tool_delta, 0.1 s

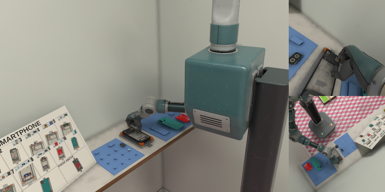R -95 755 1220, -7 100 7, -70 -10 71, 14, tips 17 27 106, 17 68 108, 6 43 74, -10 41 66, -22 39 60. Base. Camera 1630, -2 41 91, 100 5 0

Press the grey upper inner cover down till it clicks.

R500501499500500500501t500499500i500500500m500500499r500500500l500500499 B500500500
